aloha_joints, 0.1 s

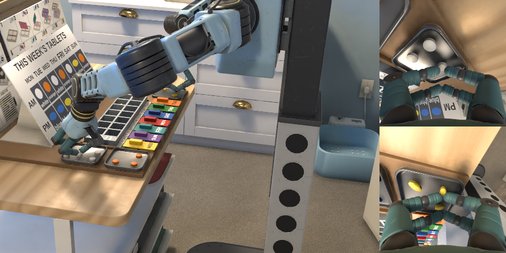R joints 49 82 -83 133 -104 61 34, 288 -226 801, -8 27 -96, -96 -28 0, 1, tips 19 -8 109, 19 9 110, -19 7 108, -19 -7 108. L joints 81 71 -111 117 -115 43 109, 448 240 805, 31 -24 -92, 60 80 0, 5, tips 19 10 109, 19 -12 110, -19 -8 109, -19 6 109. Torso joints 682. Base. Camera -84 1421 1492, 17 -88 -43, -98 -21 3
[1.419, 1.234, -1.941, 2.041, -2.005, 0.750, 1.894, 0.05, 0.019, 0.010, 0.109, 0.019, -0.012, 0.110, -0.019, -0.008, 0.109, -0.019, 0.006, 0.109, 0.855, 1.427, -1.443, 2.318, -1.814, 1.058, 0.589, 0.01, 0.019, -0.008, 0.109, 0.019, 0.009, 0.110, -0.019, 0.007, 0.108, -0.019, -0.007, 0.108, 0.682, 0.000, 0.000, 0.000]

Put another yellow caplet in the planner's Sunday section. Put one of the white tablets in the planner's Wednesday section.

[1.456, 1.226, -1.913, 2.069, -1.961, 0.820, 1.891, 0.00, 0.019, 0.008, 0.108, 0.019, -0.009, 0.108, -0.019, -0.007, 0.108, -0.019, 0.004, 0.109, 0.884, 1.438, -1.413, 2.348, -1.776, 1.099, 0.610, 0.00, 0.019, -0.006, 0.108, 0.019, 0.006, 0.108, -0.019, 0.007, 0.107, -0.019, -0.006, 0.108, 0.682, 0.000, 0.000, 0.000]
